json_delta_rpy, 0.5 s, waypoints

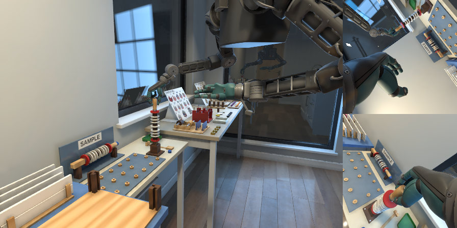R 350 -440 319, 0 0 -100, 100 0 0, 19, tips 14 29 124, 25 64 126, 6 63 125, -10 43 56. L 188 42 430, 97 23 -2, -23 97 -1, 45, tips 15 -17 124, 24 -77 126, 7 -77 125, -10 -40 66. Base. Camera 414 939 557, -12 -97 -22, -99 12 0

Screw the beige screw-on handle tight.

{"right": {"position": {"x": 1.4, "y": 0.6, "z": 1.2}, "rotation": {"roll": -0.3, "pitch": -0.3, "yaw": -40.8}, "grip": 0.05, "thumb": {"thumb_x": 5.0, "thumb_y": 20.0, "thumb_z": -6.0}, "index": {"index_x": -2.6, "index_y": -11.6, "index_z": -3.3}, "middle": {"middle_x": -0.1, "middle_y": -7.9, "middle_z": -3.5}, "ring": {"ring_x": 0.0, "ring_y": -0.4, "ring_z": 0.1}}, "left": {"position": {"x": 0.3, "y": 0.1, "z": 0.2}, "rotation": {"roll": 0.0, "pitch": 0.0, "yaw": -0.1}, "thumb": {"thumb_x": 0.0, "thumb_y": -0.2, "thumb_z": 0.0}, "index": {"index_x": 0.0, "index_y": 0.1, "index_z": 0.0}, "middle": {"middle_x": 0.0, "middle_y": 0.2, "middle_z": 0.0}, "ring": {"ring_x": 0.2, "ring_y": 0.0, "ring_z": 0.2}}, "base": {"forward": 0.1, "left": 0.2, "turn_left": 0.0}}
